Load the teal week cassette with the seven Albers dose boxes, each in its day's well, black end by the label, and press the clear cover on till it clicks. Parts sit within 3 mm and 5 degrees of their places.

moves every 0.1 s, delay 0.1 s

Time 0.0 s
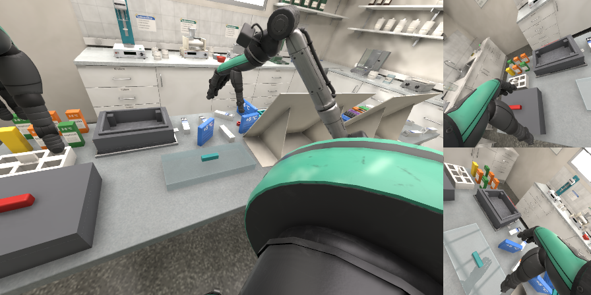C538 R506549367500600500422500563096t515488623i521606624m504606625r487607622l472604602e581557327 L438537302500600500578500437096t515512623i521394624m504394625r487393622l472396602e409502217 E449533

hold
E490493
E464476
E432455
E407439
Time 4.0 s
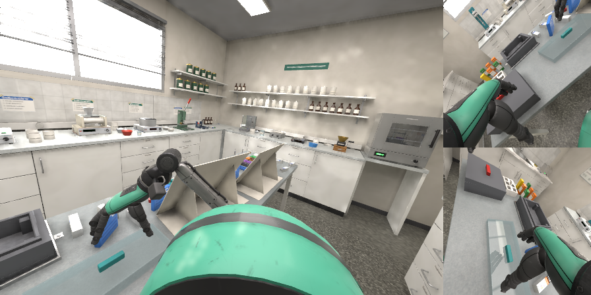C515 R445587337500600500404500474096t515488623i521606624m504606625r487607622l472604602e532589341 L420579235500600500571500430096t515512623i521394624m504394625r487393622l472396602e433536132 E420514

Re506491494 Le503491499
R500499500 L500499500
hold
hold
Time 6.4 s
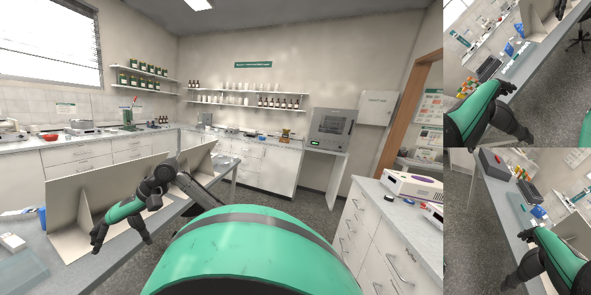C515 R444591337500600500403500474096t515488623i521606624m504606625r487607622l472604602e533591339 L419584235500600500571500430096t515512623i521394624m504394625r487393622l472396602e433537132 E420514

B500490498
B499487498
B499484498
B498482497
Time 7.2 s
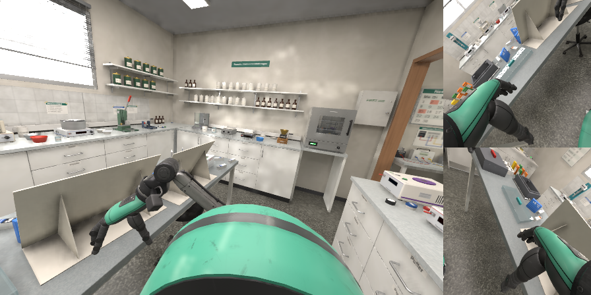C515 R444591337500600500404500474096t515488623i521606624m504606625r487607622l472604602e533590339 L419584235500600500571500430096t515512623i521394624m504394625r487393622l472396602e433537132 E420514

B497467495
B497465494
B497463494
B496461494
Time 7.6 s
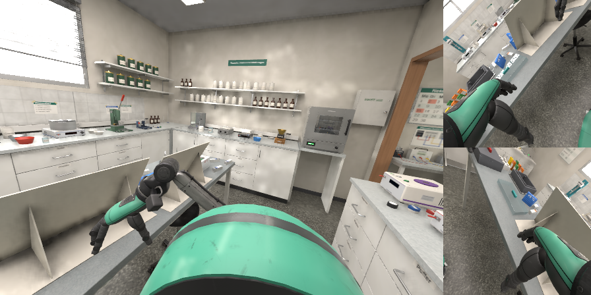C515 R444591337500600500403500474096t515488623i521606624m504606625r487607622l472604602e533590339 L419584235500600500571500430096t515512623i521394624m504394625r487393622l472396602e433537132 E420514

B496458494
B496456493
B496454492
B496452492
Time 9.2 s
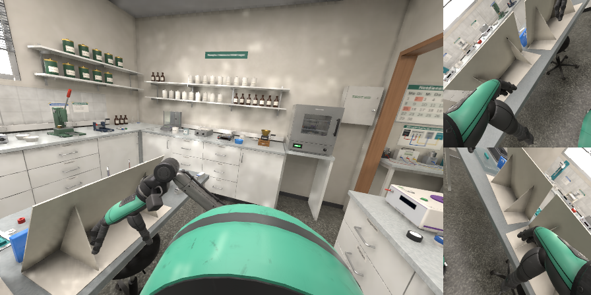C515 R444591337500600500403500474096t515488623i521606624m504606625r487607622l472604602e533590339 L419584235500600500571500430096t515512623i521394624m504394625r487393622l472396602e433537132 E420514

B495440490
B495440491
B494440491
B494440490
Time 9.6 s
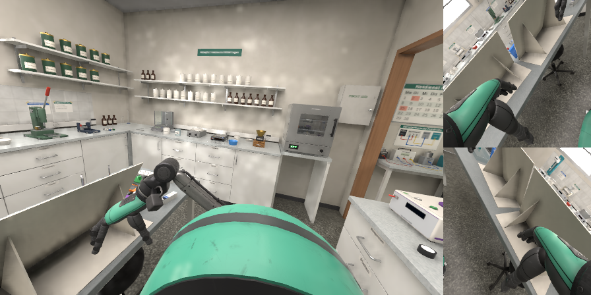C515 R444591337500600500403500474096t515488623i521606624m504606625r487607622l472604602e533590339 L419584235500600500571500430096t515512623i521394624m504394625r487393622l472396602e433537132 E420514

B494441490
B495442491
B495442491
B495443491
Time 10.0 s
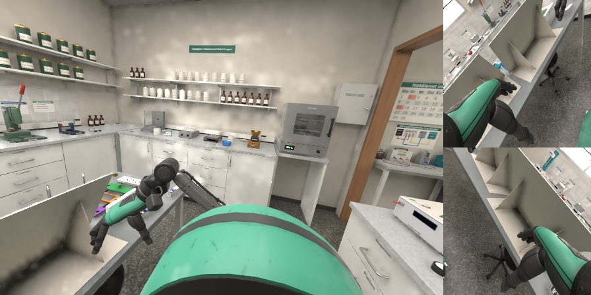C515 R444591337500600500403500474096t515488623i521606624m504606625r487607622l472604602e532590336 L419583235500600500571500430096t515512623i521394624m504394625r487393622l472396602e432537129 E420514

B495445491
B495446491
B495447491
B495448492
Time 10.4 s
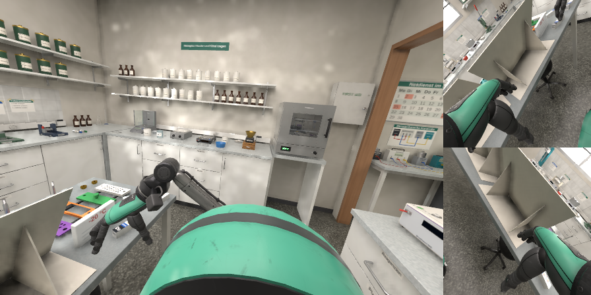C515 R444591337500600500403500474096t515488623i521606624m504606625r487607622l472604602e532590336 L419584235500600500571500430096t515512623i521394624m504394625r487393622l472396602e432537129 E420514

B495450492
B496451492
B496453493
B496456493
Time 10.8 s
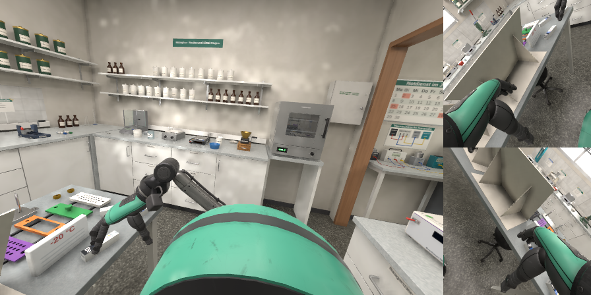C515 R444591337500600500403500474096t515488623i521606624m504606625r487607622l472604602e532590336 L419583235500600500571500430096t515512623i521394624m504394625r487393622l472396602e432537129 E420514

B496458493
B497460493
B497462494
B497465495
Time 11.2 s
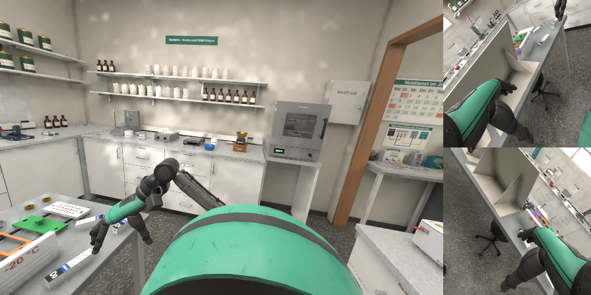C515 R444591337500600500403500474096t515488623i521606624m504606625r487607622l472604602e533590339 L419584235500600500571500430096t515512623i521394624m504394625r487393622l472396602e432537132 E420514

B497467495
B497469495
B497472495
B498475496
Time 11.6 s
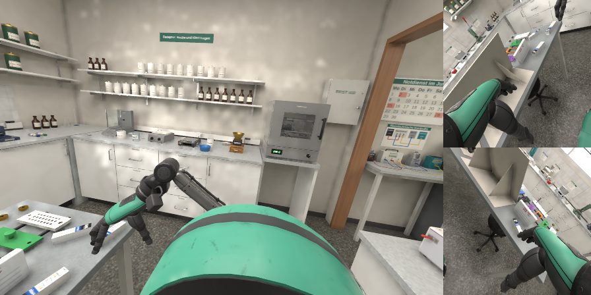C515 R444591337500600500403500474096t515488623i521606624m504606625r487607622l472604602e533590339 L419584235500600500571500430096t515512623i521394624m504394625r487393622l472396602e433537132 E420514

B498478497
B498480497
B498483497
B499486498
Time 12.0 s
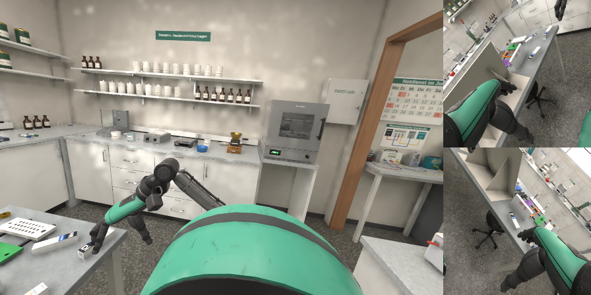C515 R444591337500600500403500474096t515488623i521606624m504606625r487607622l472604602e533590339 L419584235500600500571500430096t515512623i521394624m504394625r487393622l472396602e433537132 E420514

B499489498
B500492498
B500495499
hold
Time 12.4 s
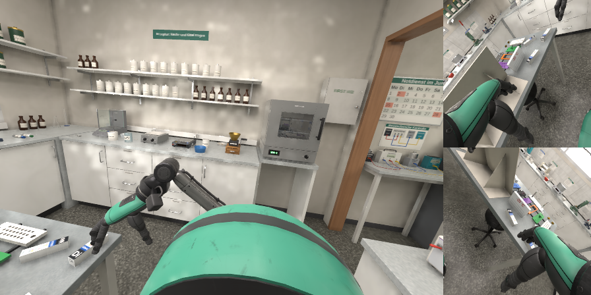C515 R444591337500600500403500474096t515488623i521606624m504606625r487607622l472604602e533590339 L419584235500600500571500430096t515512623i521394624m504394625r487393622l472396602e432537132 E420514

B500495500
B502487499
B504477498
B506468496
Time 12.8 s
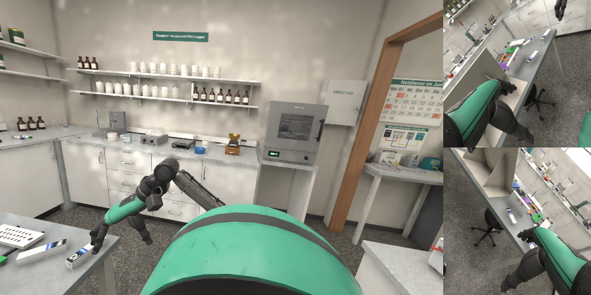C514 R444591338500600501404500474096t515488623i521606624m504606625r487607622l472604602e533591341 L419584235500600501571501430096t515512623i521394624m504394625r487393622l472396602e433537134 E420514

B507460495
B509453495
B510447494
B510442493
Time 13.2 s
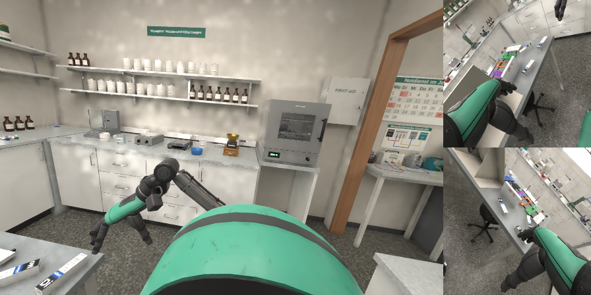C515 R444591338500600500403500474096t515488623i521606624m504606625r487607622l472604602e533590340 L419584235500600500571500430096t515512623i521394624m504394625r487393622l472396602e433537133 E420514

B511438493
B512436493
B511436493
B511437493
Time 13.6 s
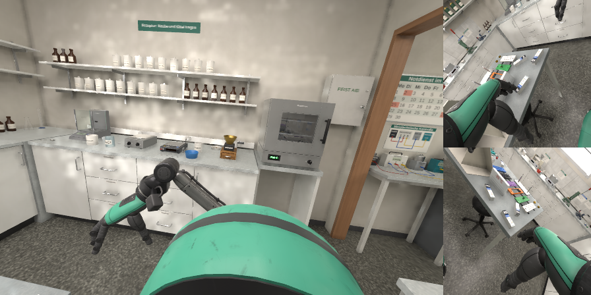C515 R444591337500600500403500474096t515488623i521606624m504606625r487607622l472604602e533590335 L419584235500600500571500430096t515512623i521394624m504394625r487393622l472396602e433537128 E420514

B511440494
B510445494
B509450494
B508457495
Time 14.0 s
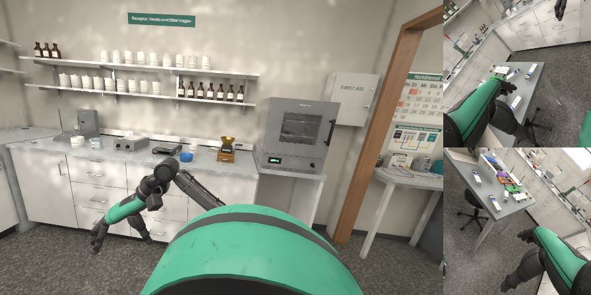C515 R444591337500600500403500474096t515488623i521606624m504606625r487607622l472604602e533590338 L419584235500600500571500430096t515512623i521394624m504394625r487393622l472396602e433537131 E420514

B506465496
B504474497
B503483498
hold
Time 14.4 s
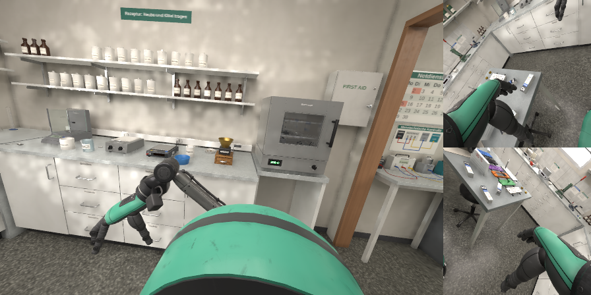C515 R444591337500600500403500474096t515488623i521606624m504606625r487607622l472604602e533590337 L419583235500600500571500430096t515512623i521394624m504394625r487393622l472396602e433537130 E420514

hold
hold
hold
hold
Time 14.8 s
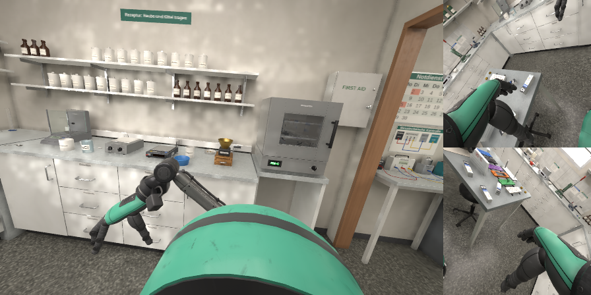C515 R444591337500600500404500474096t515488623i521606624m504606625r487607622l472604602e533591340 L419584235500600500571500430096t515512623i521394624m504394625r487393622l472396602e433537133 E420514

hold
hold
hold
hold
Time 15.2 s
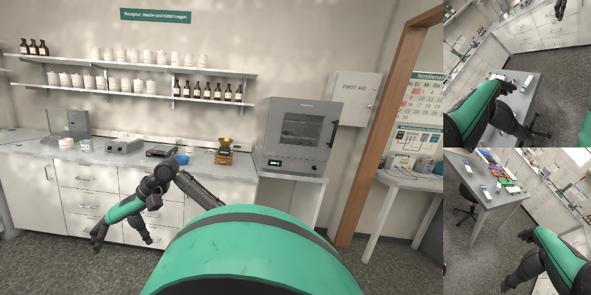C515 R444591337500600500403500474096t515488623i521606624m504606625r487607622l472604602e533590339 L419584235500600500571500430096t515512623i521394624m504394625r487393622l472396602e433537132 E420514

hold
hold
E506502
E524507
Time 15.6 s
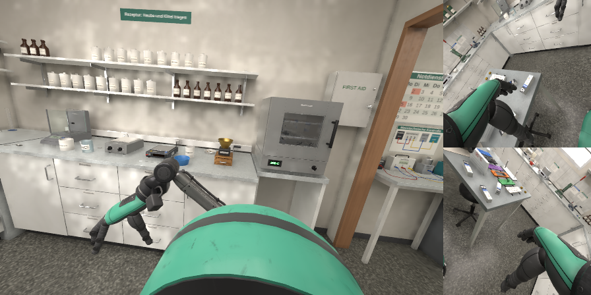C515 R444591338500600500403500474096t515488623i521606624m504606625r487607622l472604602e533590339 L419584235500600500571500430096t515512623i521394624m504394625r487393622l472396602e432537132 E420514

E553514
E586523
E616531
E640537
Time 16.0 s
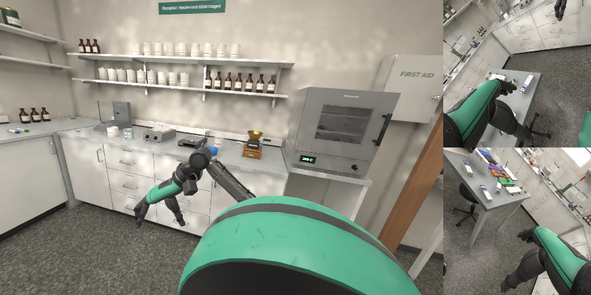C520 R469589347500600500400500497096t515488623i521606624m504606625r487607622l472604602e557589328 L421582253500600500553500415096t515512623i521394624m504394625r487393622l472396602e411535150 E433518

E655541
E661543
E657542
E644538
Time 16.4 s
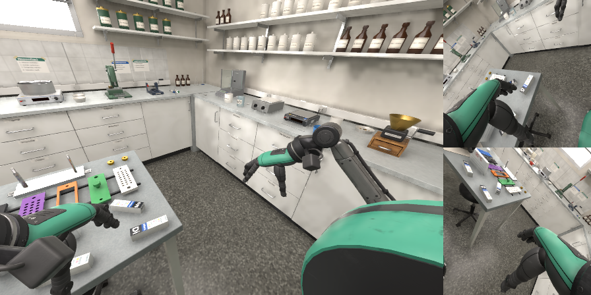C533 R553585338500600500423500564096t515488623i521606624m504606625r487607622l472604602e606584265 L455578299500600500484500401096t515512623i521394624m504394625r487393622l472396602e379531229 E475529

E621532
E592524
E557515
hold
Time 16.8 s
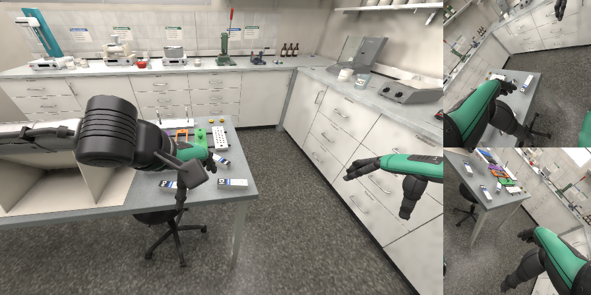C540 R593583304500600500458500591096t515488623i521606624m504606625r487607622l472604602e610582217 L488575312500600500443500418096t515512623i521394624m504394625r487393622l472396602e389529281 E501535

hold
hold
hold
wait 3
Li499500500m500504500
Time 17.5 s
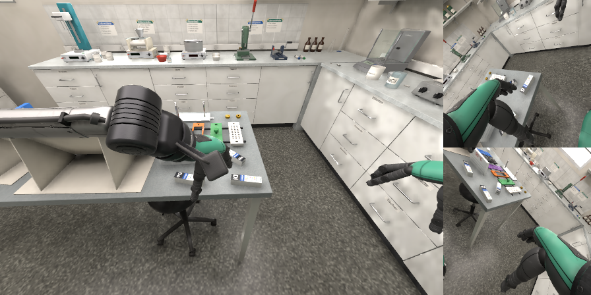C541 R596583301500600500462500592096t515488623i521606624m504606625r487607622l472604602e609582212 L491575312500600500440500420096t515512623i521394624m504394625r487393622l472396602e391529285 E503536

Li498500500m500524497r500516501l500505503
Li496500500m501550480r500544493l502529507
Li495500500m502554456r502562465l506558492
Lm502533457r503547448l507558463
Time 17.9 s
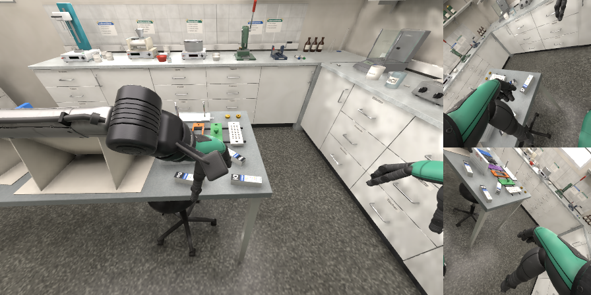C541 R596583301500600500462500592096t515488623i521606624m504606625r487607622l472604602e609582212 L491575312500600500440500420078t515512623i517394624m505445604r488440612l474429609e391529285 E503536

Lm501512474r502518458l504531454
Lr501503482l501506467
Lm500501495l500500489
Lr500501495l501500496
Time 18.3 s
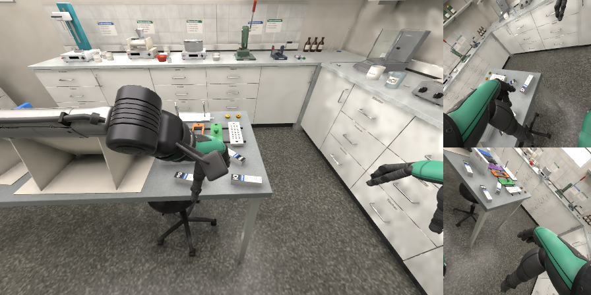C541 R596583301500600500462500592096t515488623i521606624m504606625r487607622l472604602e609582212 L491575312500600500440500420071t515512623i515396624m506456577r490460571l479461562e391529285 E503536

Ri499500500m500496500
Ri497500500m500476497r500484501l500495502 Lr500500498
Ri496500500m501450480r500456492l502471507 Lr500500499l500500499
Ri495500500m502446456r502438465l506442491
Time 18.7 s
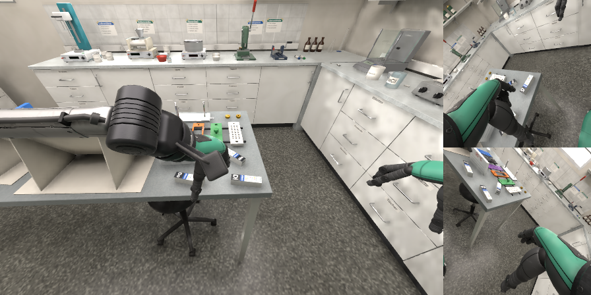C541 R596583301500600500462500592095t515488623i519606624m504590624r487596623l472600604e609582212 L491575312500600500440500420071t515512623i515396624m506456574r490460567l479461560e391529285 E503536

Rm502467457r503453448l507442463
Rm501488474l505468455
Rr501497481l501493468
Rm500499495l500500490
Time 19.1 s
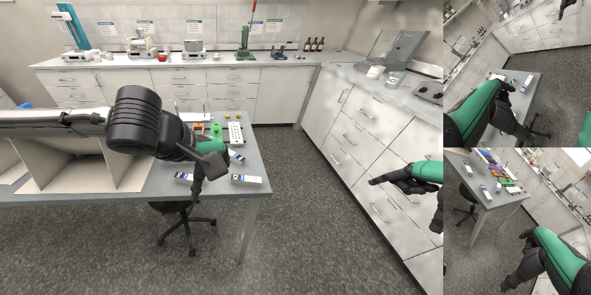C541 R596583301500600500462500592072t515488623i515605624m506544578r490539571l479538564e609582212 L491575312500600500440500420071t515512623i515396624m506456574r490460566l479461560e391529285 E503536

Rr500501496l500501495
Rr500500498l501500498 L501501503t500495501i500505501
Rr500500498 L503504510t500490501i500510501
Rr500500498l500500499 L506508519500501500500t500488501i500512500
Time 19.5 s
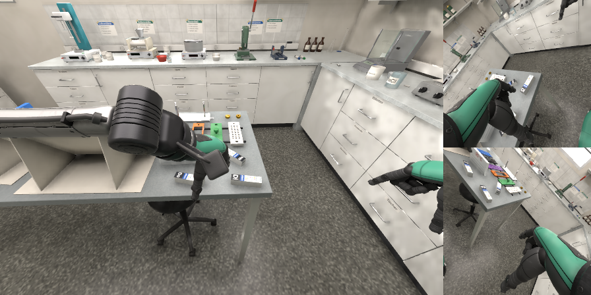C541 R596583301500600500462500592072t515488623i515605624m506544574r490540568l479538560e609582212 L492575313500600500440500420066t515509624i515401626m506456574r490460566l479461560e391529286 E503536

Rr500501499 L508512527t500487500
L509514533500501500500t500488500i500508499
L510515534t500487500i500511500
L510515535501501500500t500487500i500513500e514505512
